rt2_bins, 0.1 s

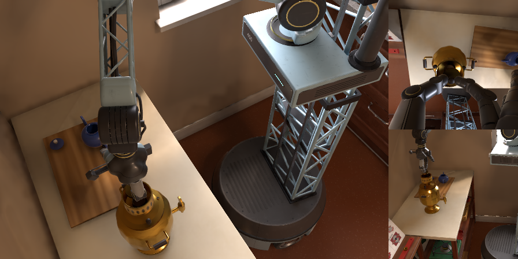R 671 273 1161, 7 -4 -100, 16 -99 5, 12, tips 0 -23 176, 30 125 157, 0 12 175, -30 125 157. Camera 646 802 2077, -17 -56 -81, -94 34 -4

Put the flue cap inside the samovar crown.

0 128 129 127 128 128 128 255 128 128 128 128 128 128 128 128 128 128 128 128
